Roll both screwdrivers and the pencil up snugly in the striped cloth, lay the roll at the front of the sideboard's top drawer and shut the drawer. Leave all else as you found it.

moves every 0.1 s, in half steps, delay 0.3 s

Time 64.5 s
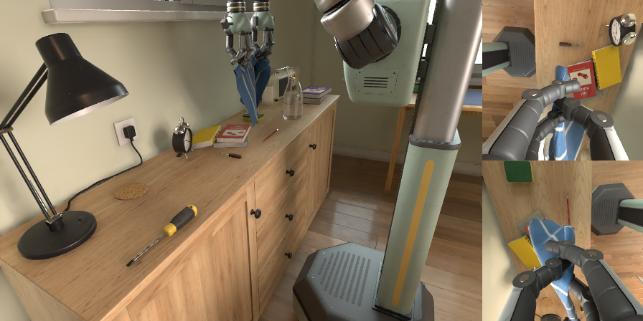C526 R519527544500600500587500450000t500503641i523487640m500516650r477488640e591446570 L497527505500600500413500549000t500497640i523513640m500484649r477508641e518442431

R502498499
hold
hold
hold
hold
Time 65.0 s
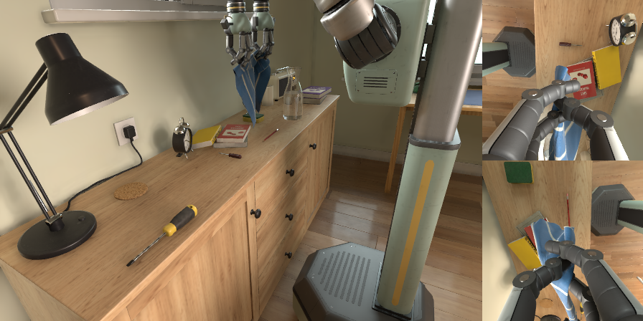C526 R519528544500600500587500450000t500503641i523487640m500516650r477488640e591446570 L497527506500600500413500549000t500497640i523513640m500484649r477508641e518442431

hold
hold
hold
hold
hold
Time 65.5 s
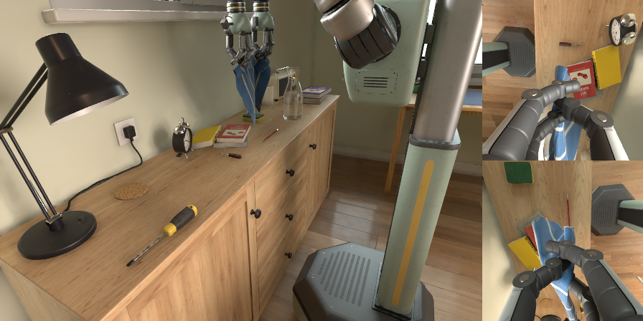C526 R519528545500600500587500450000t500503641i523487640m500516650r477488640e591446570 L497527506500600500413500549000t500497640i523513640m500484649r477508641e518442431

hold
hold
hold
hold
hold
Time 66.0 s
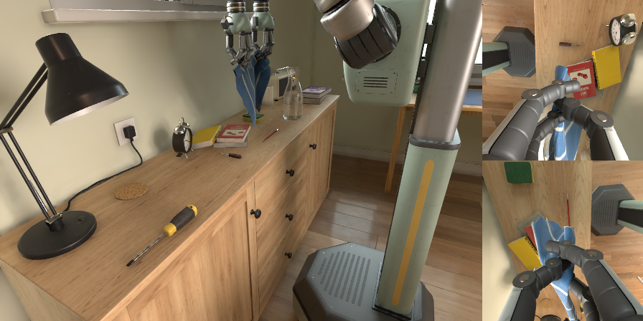C526 R519528545500600500587500450000t500503641i523487640m500516650r477488640e591446570 L497527506500600500413500549000t500497640i523513640m500484649r477508641e518442431

hold
B501505506
B503518519
B504534536
L492502483502500499500 B505546549
B505553556
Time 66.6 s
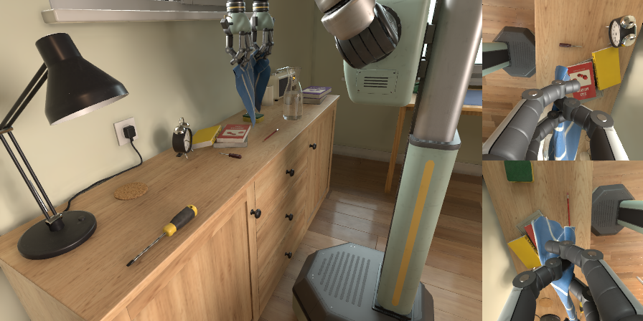C526 R517528543500600500588500452000t500503641i523487640m500516650r477488640e590446569 L496527504500600499412500548000t500497640i523513640m500484649r477508641e518442430

B505555559
B505550554
B504540544
B503526528
B501510512
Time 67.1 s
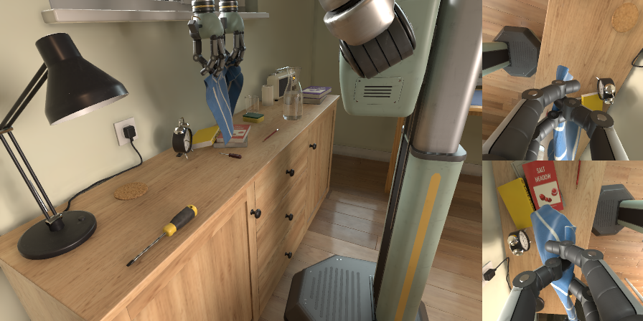C526 R488528498500600501595500470000t500503641i523487640m500516650r477488640e558446542 L475528455501600501405500530000t500497640i523513640m500484649r477508641e512442392

hold
hold
hold
hold
hold
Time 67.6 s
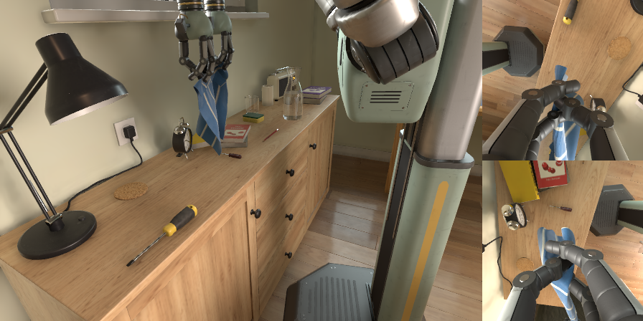C526 R482528483500600500597500476000t500503641i523487640m500516650r477488640e545446527 L472527440500600500403500523000t500497640i523513640m500484649r477508641e512442374

hold
hold
hold
hold
hold
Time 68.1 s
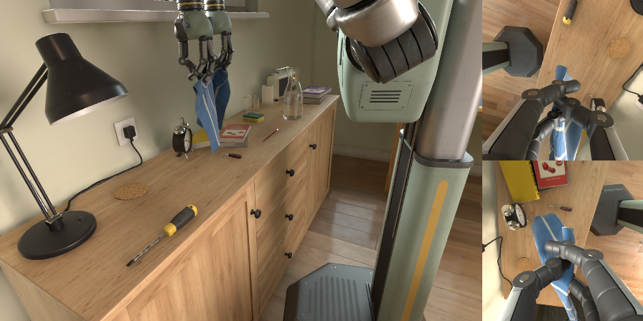C526 R482528482500600500597500476000t500503641i523487640m500516650r477488640e544446527 L471527439500600500403500523000t500497640i523513640m500484649r477508641e512442373

hold
R485510496500506500500 L476500498500506500500
R469522494500512500500 L451500499500512500500e480514528
R460528493500514500500 L437502502500514500500e473520532
R460526493500514500500 L437504502500516500500
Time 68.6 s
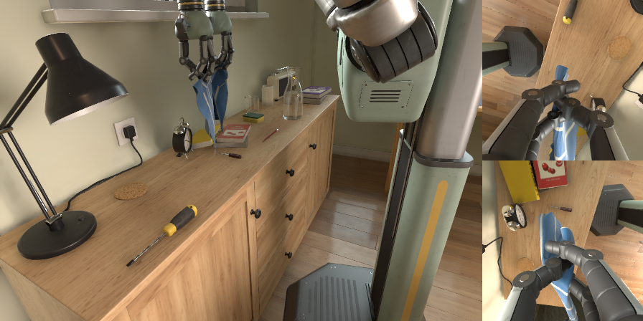C526 R481528483500600500597500476000t500503641i523487640m500516650r477488640e544446527 L471527439500600500403500524000t500497640i523513640m500484649r477508641e512442374

R463524492500516500500 L442502501500516500500
R465524492499516502500 L446498500499514502500e481520538
R465524492499514502500 L446500500499514502500e475526539
R462524494499514502500 L442502501500514500500
R462526494499514502500 L440502500500514500500
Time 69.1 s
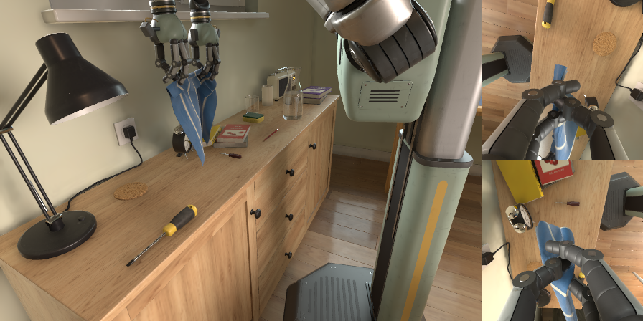C526 R470535481501600500593499462000t500503641i523487640m500516650r477488640e536451522 L454528440501600500407501537000t500497640i523513640m500484649r477508641e507445382

R466524495500512500500 L446500502499514502500
R480514497500508500500 L467498499
L492498498501504502500
hold
hold
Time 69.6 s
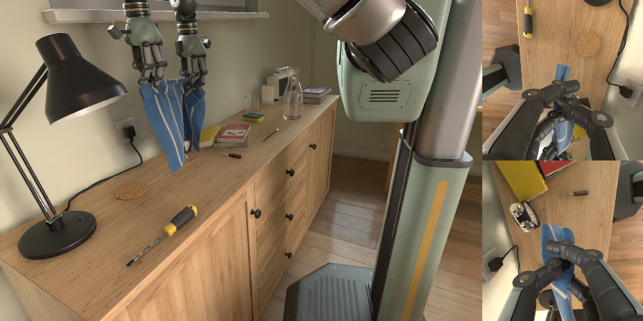C526 R460542479501600500587499451000t500503641i523487640m500516650r477488640e528457516 L438529440500600499413501549000t500497640i523513640m500484649r477508641e503451394

hold
hold
hold
hold
hold
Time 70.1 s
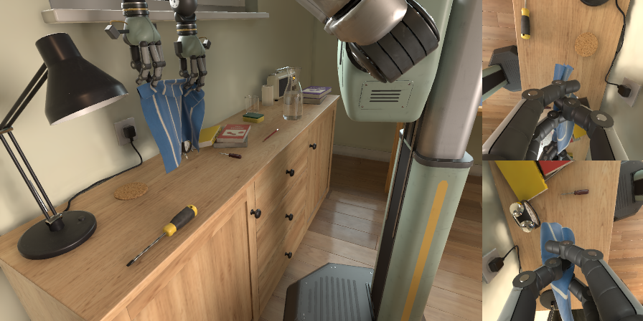C526 R460542479500600500587500451000t500503641i523487640m500516650r477488640e527457515 L438528440499600500413499550000t500497640i523513640m500484649r477508641e503451394

hold
hold
hold
hold
hold
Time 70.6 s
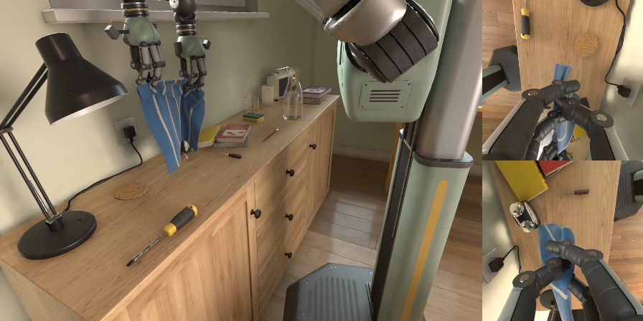C526 R460542479500600500587500451000t500503641i523487640m500516650r477488640e527457515 L438529440499600500413499550000t500497640i523513640m500484649r477508641e503451394

hold
hold
hold
hold
hold
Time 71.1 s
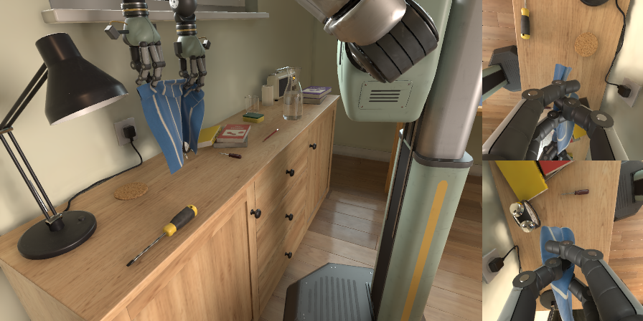C526 R460542479500600500587500451000t500503641i523487640m500516650r477488640e527457515 L438529440499600500413499549000t500497640i523513640m500484649r477508641e503451394

hold
hold
hold
hold
hold
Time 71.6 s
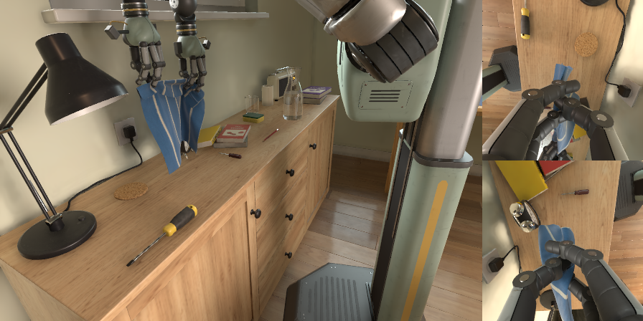C526 R460542479500600500587500451000t500503641i523487640m500516650r477488640e527457515 L438529440499600500413499549000t500497640i523513640m500484649r477508641e503451394

hold
hold
hold
hold
hold
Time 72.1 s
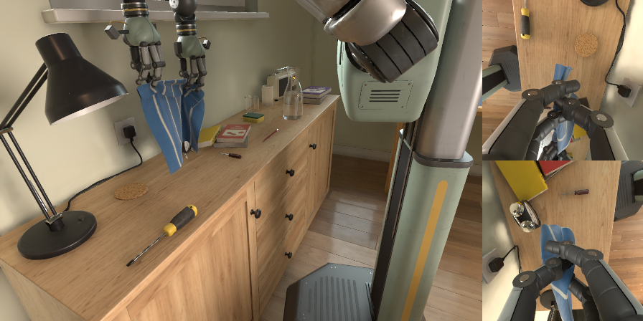C526 R460542479500600500587500451000t500503641i523487640m500516650r477488640e527457515 L438529440499600500413499549000t500497640i523513640m500484649r477508641e503451394

hold
hold
hold
hold
R497506503500488500500 L496506501500512500500
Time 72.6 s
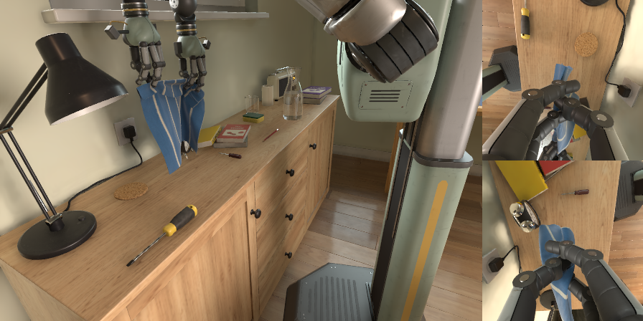C526 R460542479500600500587500451000t500503641i523487640m500516650r477488640e527457515 L438529440499600500413499549000t500497640i523513640m500484649r477508641e503451394

R494512509500476500500 L489512503500526500500e486522521
R491514512500470500500 L486514505498530499500e484528522
R491514512499468502500 L487514503500530500500
R492514512499470502500 L487514503500530500500
R495512511502472501500 L489512501500528500500e487522517
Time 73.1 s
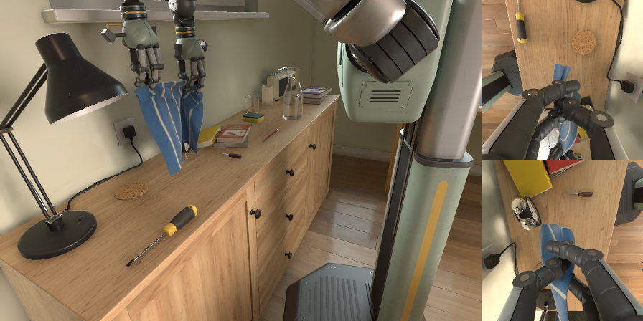C526 R459544480500600500592500461000t500503641i523487640m500516650r477488640e526458515 L436530441500600500420500560000t500497640i523513640m500484649r477508641e502453395

R498508508502482501500 L494506498500518500500
hold
hold
hold
hold
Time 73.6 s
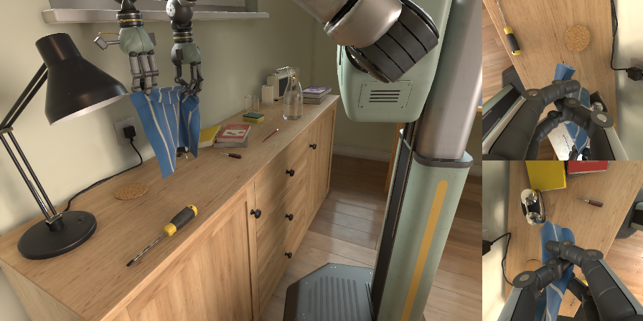C526 R456547482500600500599500483000t500503641i523487640m500516650r477488641e526458514 L433534442500600500435500576000t500497640i523513640m500484649r477508641e499457398

hold
L501498496
hold
hold
hold
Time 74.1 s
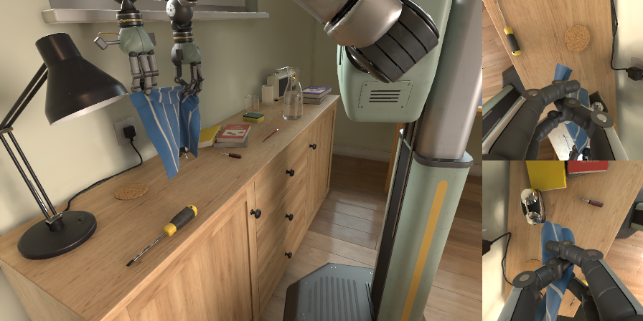C526 R456547482500600500599500483000t500503641i523487640m500516650r477488641e526458514 L433534442500600500435500576000t500497640i523513640m500484649r477508641e499457398

hold
R503520503 L502520494
R501538502 L502542494
R502548501 L500552494
R502546501 L500552492e472534482
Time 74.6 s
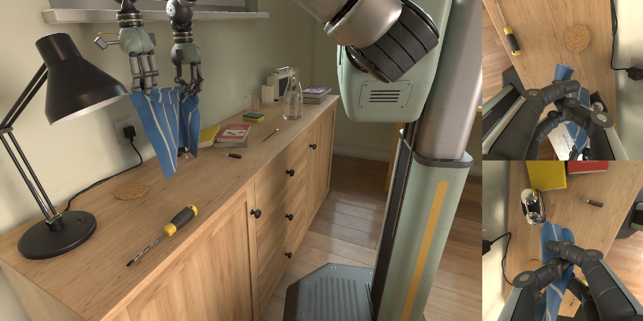C526 R456548482500600500599500483000t500503641i523487640m500516650r477488641e526458514 L433534442500600500435500576000t500497640i523513640m500484649r477508641e499457398

R507546498 L506552487e472534474
R508544494 L511550482e477528471
R511542489 L515544477
R514540485 L516544471
R515540483 L519542470
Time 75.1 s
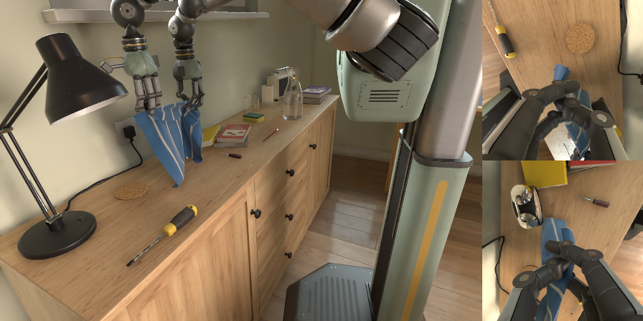C526 R456560481500600500599500483000t500503641i523487640m500516650r477488641e522464516 L433549441500600500435500576000t500497640i523513640m500484649r477508641e493463393

R515540481 L519544470
R517540482 L520542470e481530462
R517538482 L524540473e484532460
R521538483e490518497 L528540474500502500500
R525536484e492516500 L532538475
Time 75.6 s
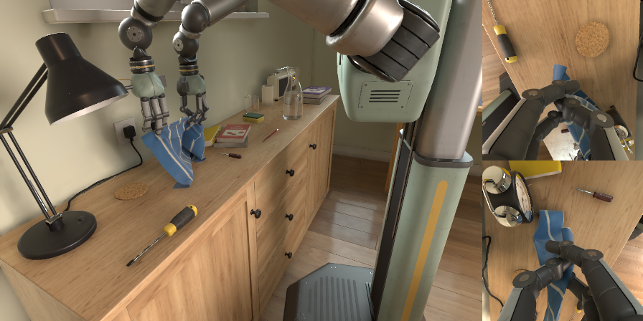C526 R459571476500600500599500483000t500503641i523487640m500516650r477489641e519470516 L438561435500600500435500576000t500497640i523513640m500484649r477509641e490467383

R528534487e493518504 L537534479
R532536490e492520506 L539534479
R531534492e494518507 L538534481
R532532490 L538536481
R534532491 L537534479
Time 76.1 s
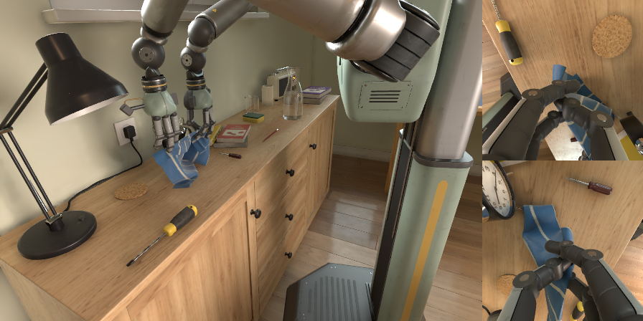C526 R464581471500600500599500484000t500503641i523487640m500516650r477489641e517474516 L445572429500600500436500576000t500497640i523513640m500484649r477509640e487473372

R531530492 L534532480
R520518495 L524520488
hold
L503498497
hold
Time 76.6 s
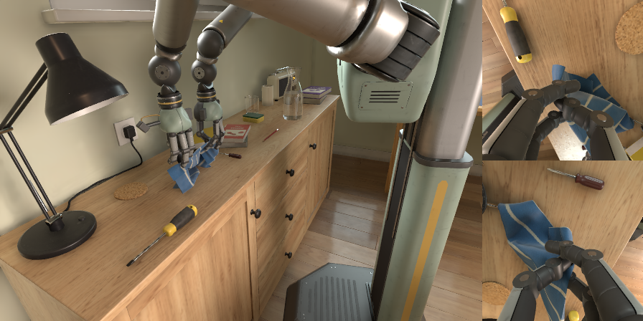C526 R472590468500600500599500484000t500503641i523487640m500516650r477489641e515478517 L454581425500600500435500576000t500497640i523513640m500484649r477509640e486477365

hold
hold
hold
hold
R521508499500506500500 L522510489498494501500
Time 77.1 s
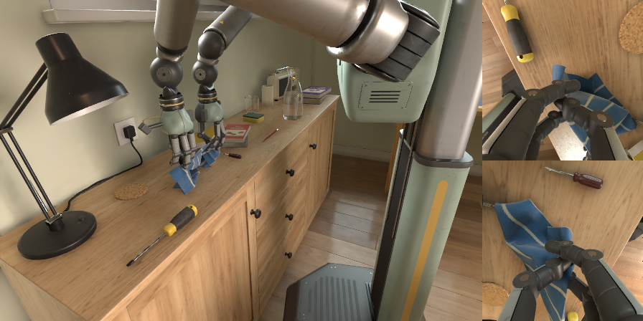C526 R472590468500600500599500484000t500503641i523487640m500516650r477490641e515478517 L455581425500600500435500576000t500497640i523513640m500484649r477509640e486477364

R539514492500512500500 L542520482498488501500
R546516490500514500500 L549526478500486500500
R544516489500514500500 L552526477500486500500
R544516489500514500500 L550526476500486500500
R546516490500514500500 L549526478500486500500
R544516489500514500500e497510503 L551526479498486499500e499512481
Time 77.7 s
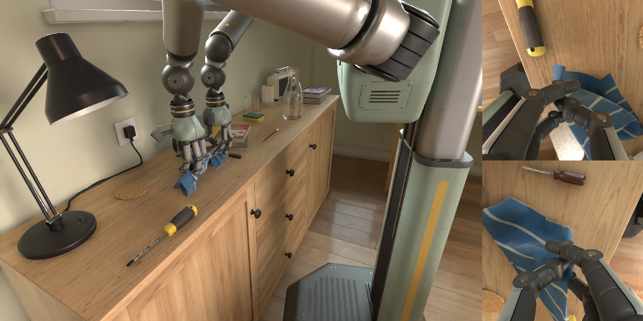C526 R479593465500600500597500476000t500503641i523487640m500516650r477490642e515480518 L463586421500600500429500571000t500497640i523513640m500484649r477509640e486479360

R544516489498516499500e497510503 L552526477498486499500e500510484
R544516489497514497500 L550524476498488499500
R544514489498512493500 L552524475500488500500
R544514489496510491500 L552524475500490500500
R545514487496510491500 L553524473498490499500e499530473
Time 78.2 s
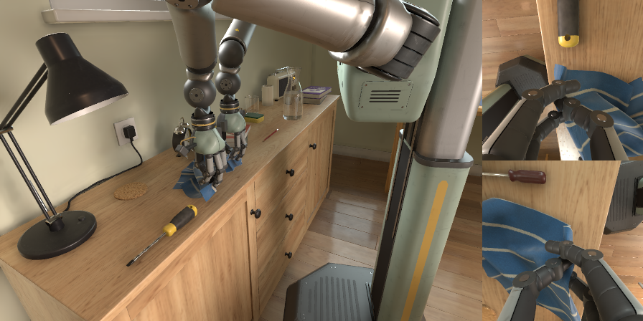C526 R490597461500600500593500464000t500503641i523487640m500516650r477492642e514482519 L475593416500600500421500561000t500497640i523513640m500484649r477509640e487483354

R544514489496510491500 L552522475498490499500e499538473
R542514489496512493500 L550522474498490499500
R542514489494512492500 L551524472498490499500e501532480
R540512490496510493500 L549522474498490499500e502542471
R526508497497506495500 L532512482e502532478
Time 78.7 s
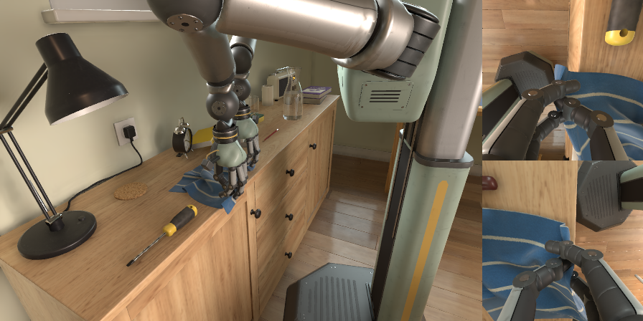C526 R501601457508600496589492456000t500503641i523487640m500516650r477494643e512487519 L489600410500600501416500554000t500497640i523513640m500484649r477509640e487489348

hold
L504500495
hold
hold
hold
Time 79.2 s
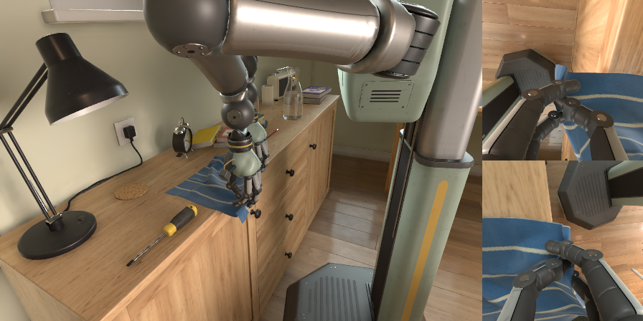C526 R507604453512599493587486452000t500503641i523487640m500516650r477495644e512491520 L496604407500600501413500549000t500497640i523513640m500484649r477509640e487497343

hold
Rt500507495i500507503m500480492r500499498 Lt500494495i500493502m500518492r500494502
R504498507500502500500t500490501i500516504m500493495r500513501 Lt500510502i500484504m500506496r500483505
Rt500476504i500529506m500503497r500518501 Lt500523505i500471506m500496497r500478505
R503498505t500474505i500524504m500506497r500516501 Lt500526505i500476504m500494497r500473505
Rt500476504i500517503r500518501 Lt500524504i500482503m500492499r500476504
Rt500489502i500511501r500511501 Lt500511502i500489501m500495500r500488502
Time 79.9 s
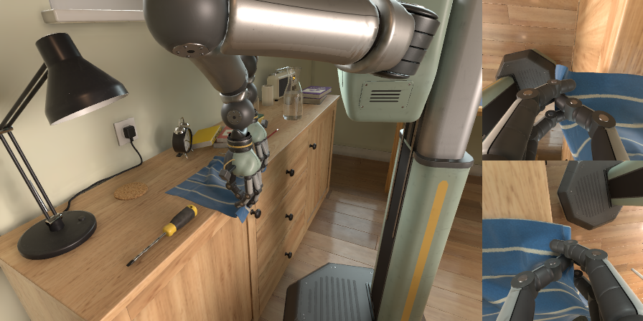C526 R508604454512599493586486451000t500500640i523496643m500515648r477503646e512491520 L496604406500600500413500549000t500500640i523504642m500485648r477502642e487497343

Rt500496500m500501500 Li500494501r500496501
Rr500501500 Lt500499500r500501500
Lt500499500
hold
hold
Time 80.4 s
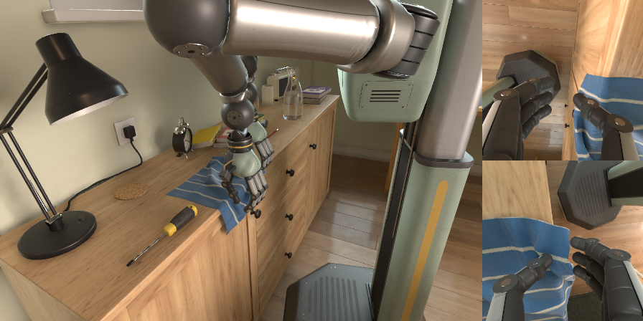C526 R508604454512599493586486451027t500477645i523520647m500521646r477521647e512491521 L496604406500600500413501549027t500524645i523480646m500479646r477478647e487497343

hold
hold
L503498503
hold
hold
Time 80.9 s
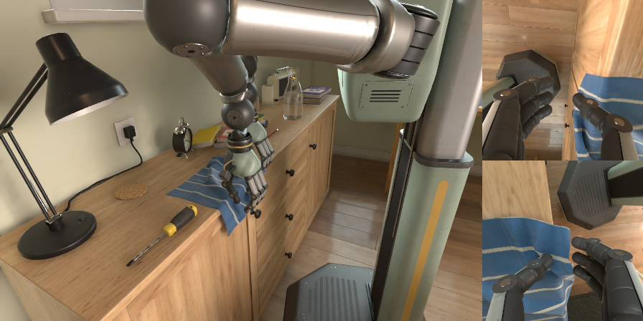C526 R508604454512599493586486451026t500477645i523521647m500521646r477521646e512491521 L496604406500600500413500549027t500523645i523480647m500479646r477479647e487497343

hold
hold
L501498502
R502496501t500498500i500502500m500503500r500502500 L501496502t500501500i500498500m500499500r500499500
R508480500t500494500i500506500m500506500r500505500 L504480499t500505500i500494500m500495500r500495500
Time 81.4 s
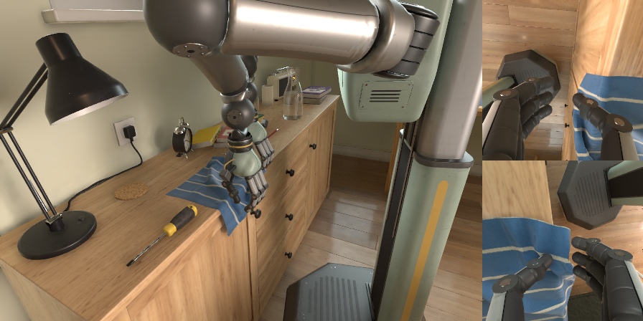C526 R508604454512599493586486451026t500477645i523521647m500521646r477521646e512491521 L496604406500600500413500549027t500523645i523480647m500479646r477479647e487497343

R513462497t500491500i500509500m500509500r500509500 L509462498t500508500i500491500m500492500r500492500
R516452496t500489500i500511500m500511500r500511500 L511452497t500511500i500489500m500489500r500489500
R516456496 L509456496t500509500i500491500m500491500r500491500
R509472498 L506472500
L502490501
